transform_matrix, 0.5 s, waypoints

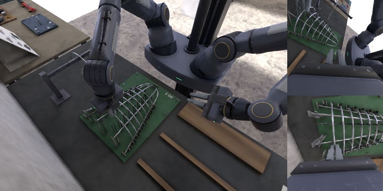R 576 -7 142, 1 0 -100, -100 0 -1, 4. L 358 210 211, -7 -86 -51, -87 -20 45, 13. Base. Camera 720 299 684, -43 -40 -81, -66 75 -1
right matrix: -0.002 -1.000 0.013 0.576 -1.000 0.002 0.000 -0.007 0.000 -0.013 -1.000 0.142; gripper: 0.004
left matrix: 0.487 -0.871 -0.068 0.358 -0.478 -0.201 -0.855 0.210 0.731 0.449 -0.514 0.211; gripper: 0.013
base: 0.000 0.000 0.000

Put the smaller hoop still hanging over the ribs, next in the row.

right matrix: 0.000 -1.000 0.013 0.576 -1.000 0.000 -0.001 -0.007 0.001 -0.013 -1.000 0.134; gripper: 0.015
left matrix: 0.487 -0.871 -0.068 0.358 -0.479 -0.201 -0.855 0.210 0.731 0.448 -0.515 0.211
